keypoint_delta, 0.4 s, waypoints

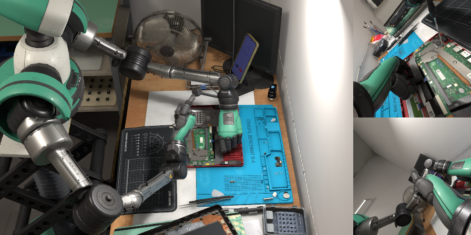R -76 1029 1185, -48 -36 80, 88 -18 44, 0, tips 54 100 77, 23 46 56, 5 45 53, -13 42 46, -28 41 43. L 86 1236 1175, 0 100 1, 3 -1 100, 1, tips 18 -35 106, 18 -59 108, 7 -43 74, -10 -40 65, -21 -39 59. Base. Camera 1246, -4 68 73, 100 6 0

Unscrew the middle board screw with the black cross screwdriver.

R518502510451500451445500461t501500500i500501500m500501500r500502499l499501499 L500506501500500507500500498i499496503m500500501r500500500l501501499 B500500500
